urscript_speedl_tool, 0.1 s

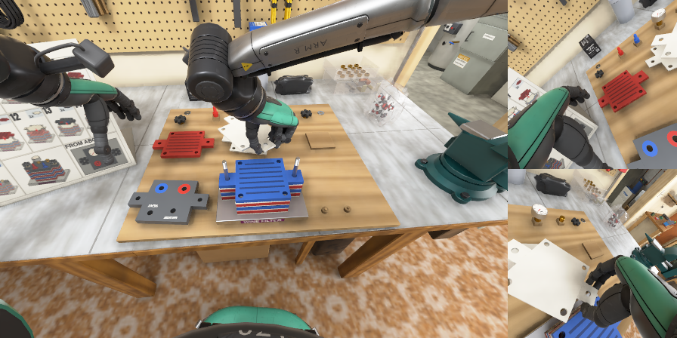R 26 278 316, 0 100 4, 80 -2 60, 27, tips 15 26 124, 23 68 125, 6 68 125, -10 43 55, -22 42 51. L -261 245 306, 0 100 0, 6 0 -100, 96, tips 15 20 118, 21 -114 120, 4 -114 121, -12 -115 117, -28 -112 97. Base. Head 3 44. Camera 391, 0 75 66, 100 0 0

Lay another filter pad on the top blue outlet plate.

speedl(in_tool([-0.066, -0.005, -0.048, 0.02, 0.01, -0.66]), a=5) # right
rq_move(222) # right
set_thumb([0.000, 0.000, 0.000]) # right
set_index([0.000, 0.000, 0.000]) # right
set_middle([0.000, 0.000, 0.000]) # right
set_ring([0.000, 0.000, 0.000]) # right
set_little([0.000, 0.000, 0.000]) # right
speedl(in_tool([0.000, 0.000, 0.000, 0.00, 0.00, 0.00]), a=5) # left
rq_move(0) # left
set_thumb([0.000, 0.000, 0.000]) # left
set_index([0.000, 0.000, 0.000]) # left
set_middle([0.000, 0.000, 0.000]) # left
set_ring([0.000, 0.000, 0.000]) # left
set_little([0.000, 0.000, 0.000]) # left
set_base([0.000, 0.000, 0.00])
set_head([0.00, 0.00])
